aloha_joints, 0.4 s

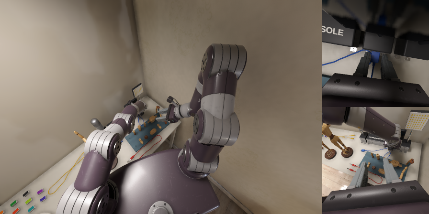R joints 26 13 26 138 97 51 2, 349 -142 317, 44 64 -63, 82 -57 0, 41. L joints -29 79 34 20 150 -38 79, 583 -22 46, 33 17 -93, 46 -89 1, 31. Torso joints 811. Base. Camera 11 -26 916, 54 -19 -82, -34 -94 0
[-0.505, 1.371, 0.598, 0.347, 2.624, -0.667, 1.371, 0.33, 0.462, 0.235, 0.460, 2.412, 1.692, 0.885, 0.039, 0.43, 0.811, 0.000, 0.000, 0.000]

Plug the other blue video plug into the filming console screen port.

[-0.510, 1.325, 0.633, 0.365, 2.617, -0.668, 1.390, 0.33, 0.463, 0.235, 0.460, 2.411, 1.691, 0.885, 0.038, 0.43, 0.811, 0.000, 0.000, 0.000]
